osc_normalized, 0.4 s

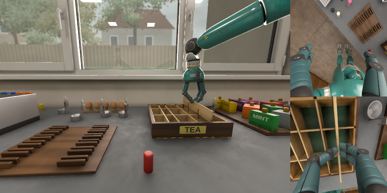R 346 -580 106, -5 -10 -99, -71 -70 10, 0, tips 0 -8 144, 12 7 146, -12 7 146. L 486 145 416, 0 0 -100, 0 -100 0, 126, tips 0 75 145, 12 -74 147, -12 -74 147. Base. Head -46 9. Camera 165 -67 205, 69 -71 -16, -72 -70 0

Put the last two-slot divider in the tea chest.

[0.001, -0.001, -0.061, 0.035, 0.033, 0.000, 0.99, 0.000, 0.000, 0.000, 0.000, 0.000, 0.000, 0.000, 0.000, 0.000, 0.000, 0.000, 0.000, 0.000, 0.000, 0.000, -1.00, 0.000, 0.000, 0.000, 0.000, 0.000, 0.000, 0.000, 0.000, 0.000, 0.000, 0.000, 0.000, 0.000, 0.000]
